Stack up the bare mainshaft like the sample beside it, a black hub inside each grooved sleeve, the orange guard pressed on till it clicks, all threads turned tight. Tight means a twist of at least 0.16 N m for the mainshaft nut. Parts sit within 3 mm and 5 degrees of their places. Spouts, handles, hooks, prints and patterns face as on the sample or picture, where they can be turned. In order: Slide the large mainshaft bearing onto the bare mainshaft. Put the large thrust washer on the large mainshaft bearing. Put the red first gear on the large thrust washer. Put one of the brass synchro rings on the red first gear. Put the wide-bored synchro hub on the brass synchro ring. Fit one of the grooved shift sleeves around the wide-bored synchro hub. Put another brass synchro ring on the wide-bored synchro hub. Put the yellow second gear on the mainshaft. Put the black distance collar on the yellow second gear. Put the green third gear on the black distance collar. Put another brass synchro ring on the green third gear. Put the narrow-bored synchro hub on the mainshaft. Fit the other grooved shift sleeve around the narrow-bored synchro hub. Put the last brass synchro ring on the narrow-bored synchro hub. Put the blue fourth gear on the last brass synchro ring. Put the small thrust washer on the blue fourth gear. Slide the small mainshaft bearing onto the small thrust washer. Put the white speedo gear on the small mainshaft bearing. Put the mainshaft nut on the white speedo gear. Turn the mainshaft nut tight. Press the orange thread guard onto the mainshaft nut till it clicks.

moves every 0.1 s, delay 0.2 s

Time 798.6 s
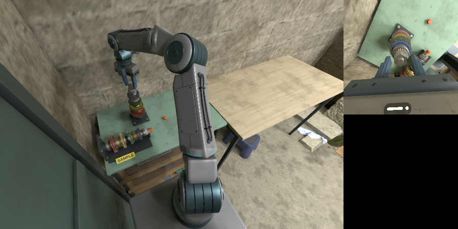C549 R447620407500600500597500475045e510548348

R500500500500448500500
R500500500500465500500
R500500500500486500500
hold
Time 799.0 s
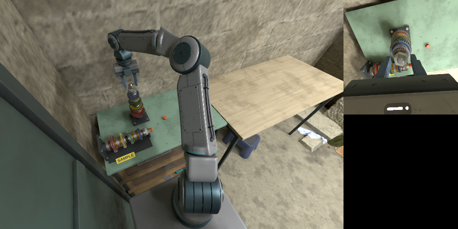C549 R447620407500600500590500543045e514551350

hold
R500500500500500500470
hold
hold
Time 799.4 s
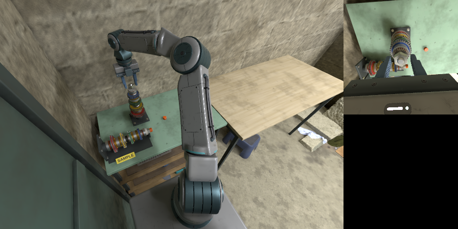C549 R447620407500600500589500545029e514551351

hold
R500500500500509500500
R500500500500530500500e497497496
R500500500500547500500
R500500500500553500500
